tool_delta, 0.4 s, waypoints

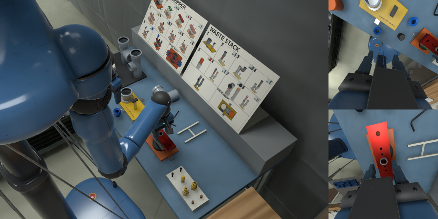R -14 1093 773, 0 100 0, 83 0 55, 49. L -234 1003 911, 0 100 0, 81 0 -59, 57. Base. Camera 1204, 0 77 64, 100 0 0

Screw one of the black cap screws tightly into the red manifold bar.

R422475494500500499470 L500500500 B500500500
